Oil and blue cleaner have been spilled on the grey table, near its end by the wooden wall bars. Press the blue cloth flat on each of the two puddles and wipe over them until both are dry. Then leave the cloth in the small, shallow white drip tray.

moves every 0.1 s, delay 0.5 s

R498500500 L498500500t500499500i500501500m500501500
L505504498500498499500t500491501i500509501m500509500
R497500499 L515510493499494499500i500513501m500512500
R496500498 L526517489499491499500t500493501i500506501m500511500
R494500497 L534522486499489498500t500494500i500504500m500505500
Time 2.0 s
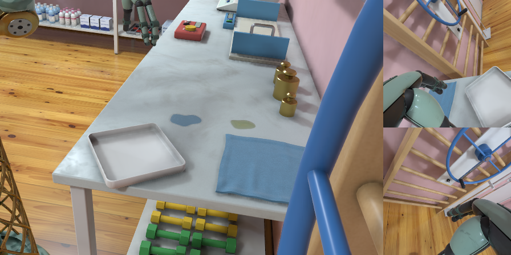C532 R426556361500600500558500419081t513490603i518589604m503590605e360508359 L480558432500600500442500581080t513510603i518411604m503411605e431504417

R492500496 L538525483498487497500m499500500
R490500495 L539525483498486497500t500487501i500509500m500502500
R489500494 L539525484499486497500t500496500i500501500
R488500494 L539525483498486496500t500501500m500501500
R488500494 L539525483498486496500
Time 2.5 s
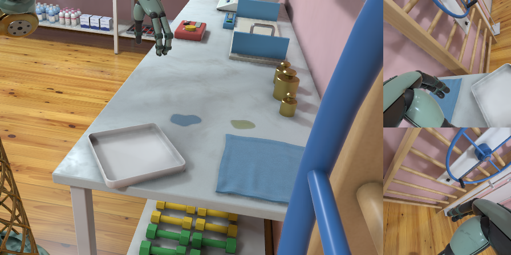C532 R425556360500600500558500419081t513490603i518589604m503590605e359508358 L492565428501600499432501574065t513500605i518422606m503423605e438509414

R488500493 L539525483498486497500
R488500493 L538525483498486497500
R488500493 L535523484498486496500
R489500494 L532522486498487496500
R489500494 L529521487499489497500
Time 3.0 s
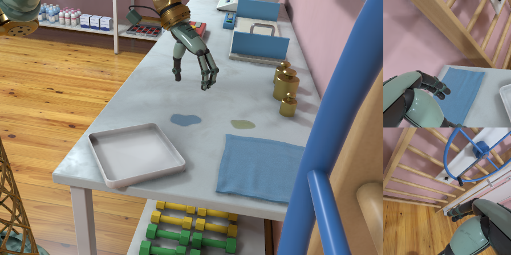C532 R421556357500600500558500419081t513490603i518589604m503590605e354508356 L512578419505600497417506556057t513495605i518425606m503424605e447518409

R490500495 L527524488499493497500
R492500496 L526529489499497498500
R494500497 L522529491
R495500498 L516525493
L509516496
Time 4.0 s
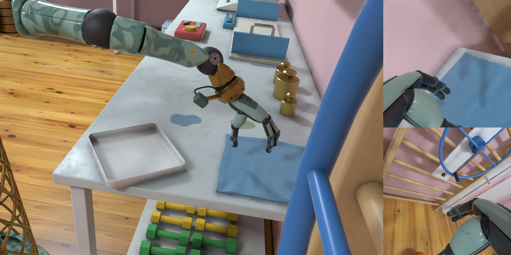C532 R413556351500600500558500419081t513490603i518589604m503590605e345509351 L546607405511599497405511529059t513496605i518425606m503424605e466553414

hold
L496499501
R497500501 L494498501
L494498502
hold
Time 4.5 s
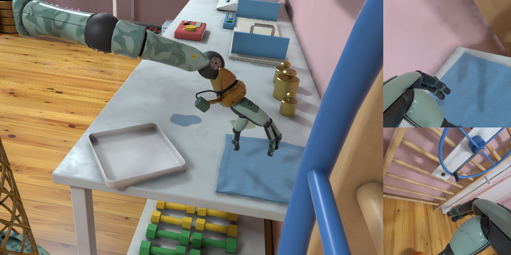C532 R412556351500600500558500419081t513490603i518589604m503590605e345509351 L546607405511599496405512528059t513496605i518425606m503424605e466553414

hold
hold
L498504500
L498509500
L498511501
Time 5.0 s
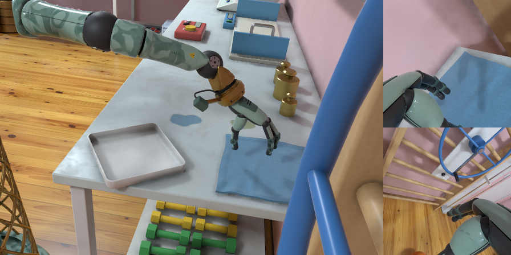C532 R412556351500600500558500419081t513490603i518589604m503590605e344509351 L545607405512599496405512529059t513496605i518425606m503424605e466552413

L498511501
L498510500
L497508500
L497505501
hold
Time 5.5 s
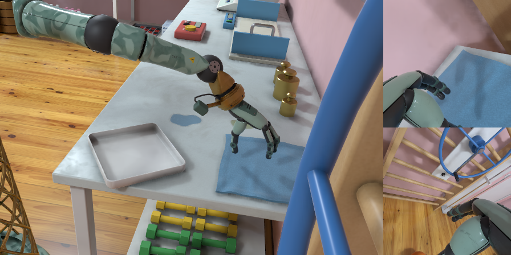C532 R412556351500600500558500419081t513490603i518589604m503590605e345509351 L546611405511599497405512529059t513496605i518425606m503424605e466555414

hold
hold
L497502501t500501500
L497504501
L497504501t500502499
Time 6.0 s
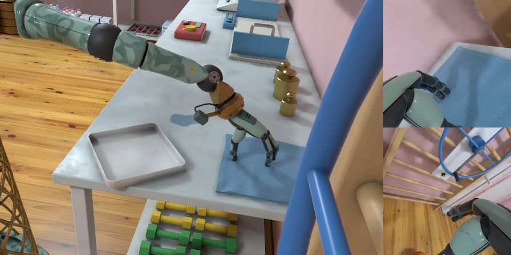C532 R412556351500600500558500419081t513490603i518589604m503590605e344509351 L546614405511599496405512528059t513496605i518425606m503424605e467558416

hold
R500500500
Lt500504500
Lt500497501i500503500m500504500
L496504505501500502500t500495501i500504500m500505500
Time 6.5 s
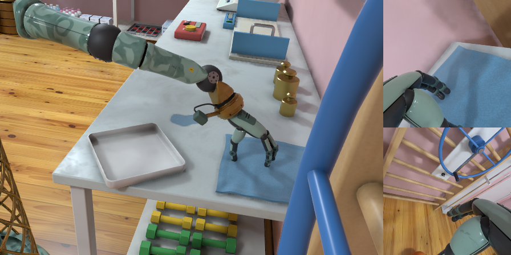C532 R412556351500600500558500419081t513490603i518589604m503590605e345509351 L546615405511599496405512529058t513495605i518425606m503424605e467559416

L494505509502500504500t500495500m500505500
L494505512502500505500t499496500i500504500m500505500
L495505513501500504500t498497500i500504500m500505500
L497504514501500503500t498497500i500504500m500505500
L498504515501499502500i500504500m500505500
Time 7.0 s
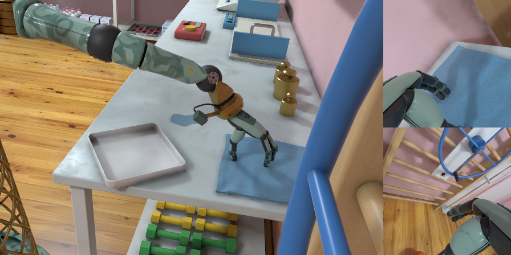C532 R412556351500600500558500419081t513490603i518589604m503590605e345509351 L545615405510599497405511528055t513494604i518426606m503426605e467559416

L499504515t497498501i500505500m500505500
L500504515500498500500t498498501i500505500m500505500
L501504515500497500500t498498500i500505500m500505500
L501504515t498497500i500506500m500505500
L501504515501498500500t498497500i500506500m500505500
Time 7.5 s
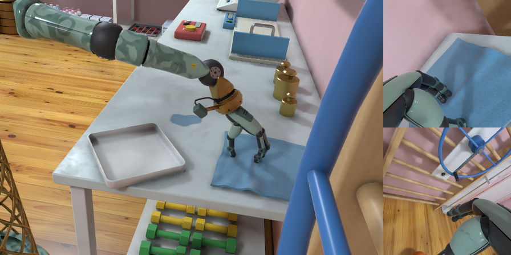C532 R412556351500600500558500419081t513490603i518589604m503590605e345509351 L543616411502600499404502528038t515484604i518432606m503434605e468558419

L501504515i500506500m500505500
L501504516500498500500t498497500i500506500m500504500
L500504516t498497500i500506500m500504500
L500504515501498500500i500506499m500504500
L500504515501498500500t498498501i500506500m500504501
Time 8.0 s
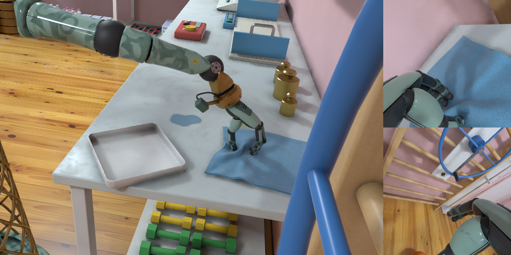C532 R412556351500600500558500419081t513490603i518589604m503590605e345509351 L544616418502600499403502524025t515479604i518441606m503442605e469558421

L500504517500498500500t498498500i500505500m500504500
L501503520500498499500t498497500i500504500m500504500
L501503524500497496500t498497500i500505500m500504500
L499503526499497493500i500505500m500504500
L498503529499496491500t498497500i499506499m500504500
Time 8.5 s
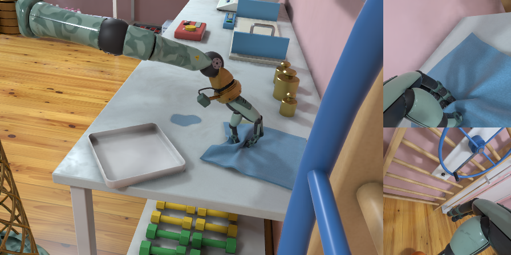C532 R412556351500600500558500419081t513490603i518589604m503590605e345509351 L545616425502600500402502521011t515473604i518450605m504449605e470558425

L498503531499496491500t498497500i499508498m500505500
L498503531499496490500t498498500i499504499m500505500
L499503531499495490500t498501500i500503499m500506499
L500504531500496493500m500507499
L502504531t499493498i499508497m500504498
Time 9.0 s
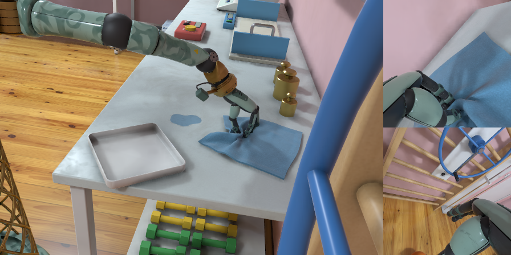C532 R412556351500600500558500419081t513490603i518589604m503590605e345509351 L546615437512599498402512516003t514470604i518454606m504454605e471555427

L505504529t500483494i498515494m501506496
L508504525t502473488i497521490m501509493
L510504507t502472486i498522489m501511493
L511503488
L509503476500500499500t502473487m501510494
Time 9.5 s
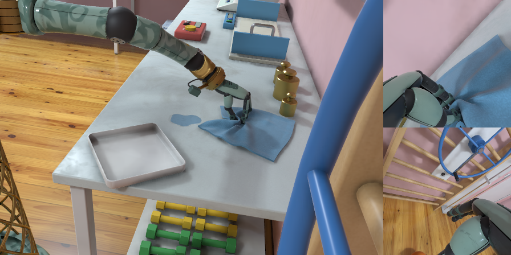C532 R411556351500600500558500419081t513490603i518589604m503590605e345509351 L546615453525597497404526510002t514471604i518455606m503457607e472555434

L504503471
L498503468t503473487
L493503469m502511494
L487503476
L481503487
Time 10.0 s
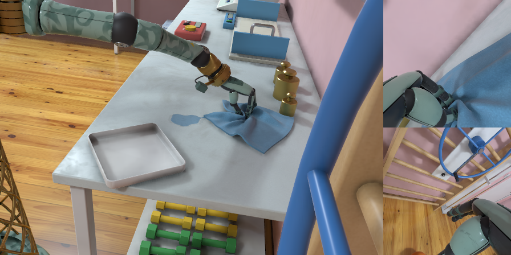C532 R412556352500600500558500419081t513490603i518589604m503590605e345509351 L551615454525597498404526509000t514469604i518455606m502457606e472560439

R499500502 L481503505
L485503519i498523489
L490503528
R499499502 L494503532e504507515
L497500533
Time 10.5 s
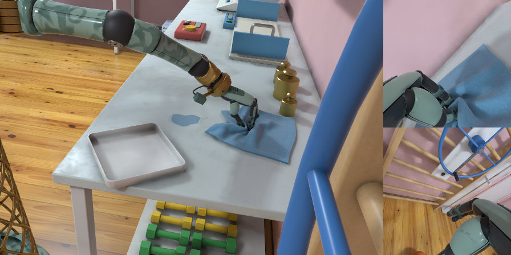C532 R412556351500600500558500418081t513490603i518589604m503590605e345509351 L547615440526596498404526510000t514468604i518455606m503456606e470554426

L497495530500500501500
L489483518501500504500
L477471505501500508500
L467468497501500508500
R496500499 L461474495501500507500
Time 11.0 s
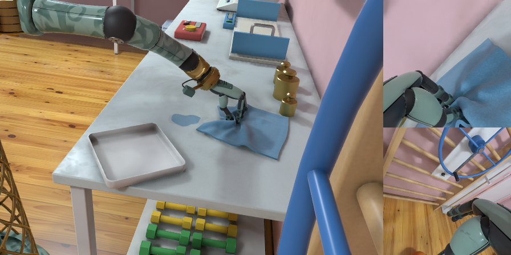C532 R412556351500600500558500419081t513490603i518589604m503590605e345509351 L543615453526597497404526509000t514469604i518455606m503456606e471553431

L458485495501500507500
L457495494501500508500
L456500494501500508500t502472486e490491480
L456503493500500507500e490494481
L461509494500500505500
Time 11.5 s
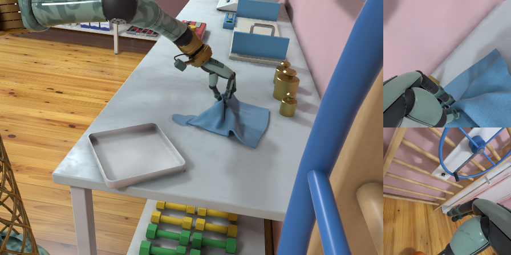C532 R412556351500600500558500419081t513490603i518589604m503590605e344509351 L530603457515599499402515510000t514469604i518456606m503457606e469540426

L467515496
R498500500 L475520498500501502500
L483523500
L487523501
L488519501
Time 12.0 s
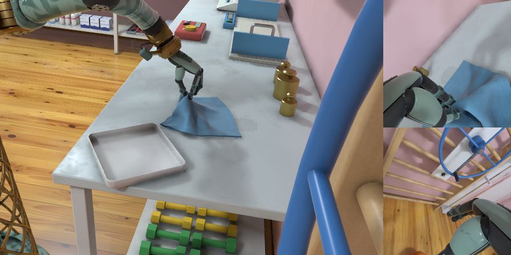C532 R412556351500600500558500419081t513490603i518589604m503590605e345509351 L507603454504600500401504509000t514469604i518456606m503457606e463535416

L492511500
hold
hold
hold
hold
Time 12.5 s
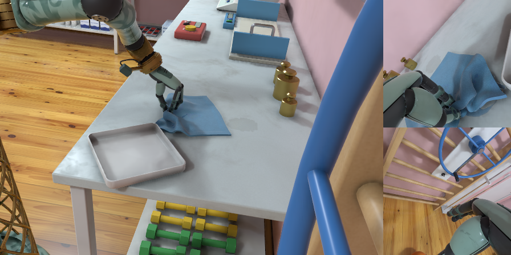C532 R412556351500600500558500419081t513490603i518589604m503590605e345509351 L498614453503600500401503510000t514469604i518456606m503457606e465540417

hold
hold
hold
hold
hold
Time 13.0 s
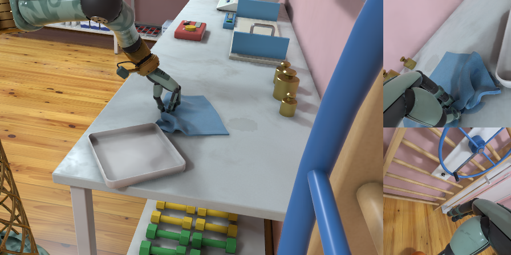C532 R412556351500600500558500419081t513490603i518589604m503590605e345509351 L497614453503600500401503510000t514469604i518456606m503457606e466540417

hold
hold
hold
hold
hold
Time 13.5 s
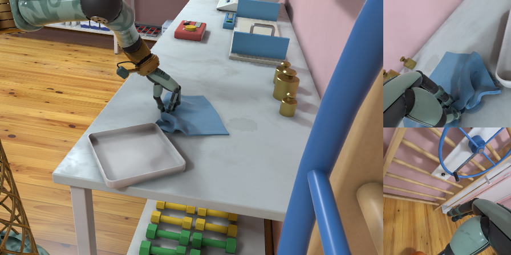C532 R412556351500600500558500419081t513490603i518589604m503590605e345509351 L497614453503600500401503510000t514469604i518456606m503457606e465540417

hold
hold
hold
hold
hold
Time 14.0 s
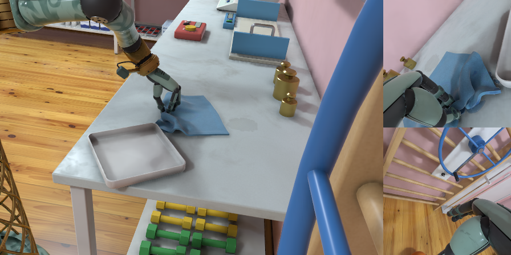C532 R412556351500600500558500419081t513490603i518589604m503590605e345509351 L497614453503600500401503510000t514469604i518456606m503457606e465540417

hold
hold
hold
hold
hold
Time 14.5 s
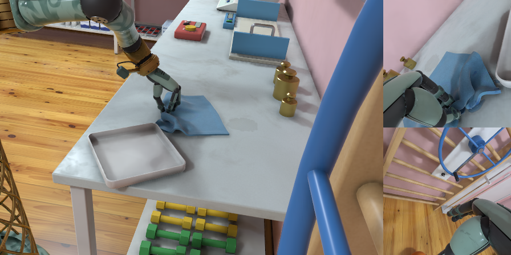C532 R412556351500600500558500419081t513490603i518589604m503590605e345509351 L497614453503600500401503510000t514469604i518456606m503457606e465540417

hold
hold
hold
hold
hold
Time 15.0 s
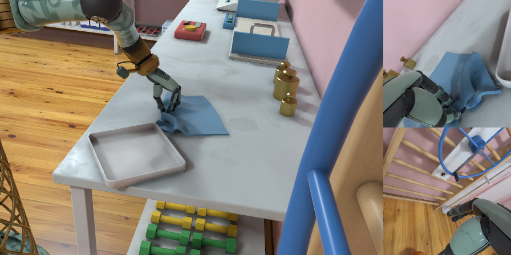C532 R412556351500600500558500419081t513490603i518589604m503590605e345509351 L497614453503600500401503510000t514469604i518456606m503457606e465540417

hold
hold
hold
hold
hold
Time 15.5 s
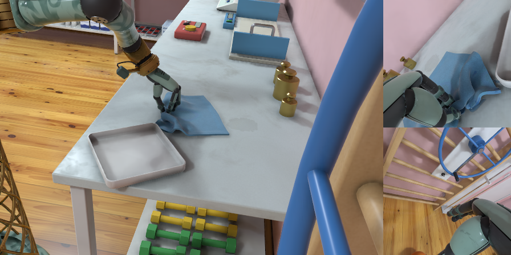C532 R412556351500600500558500419081t513490603i518589604m503590605e345509351 L497614453503600500401503510000t514469604i518456606m503457606e465540417

hold
hold
hold
hold
hold
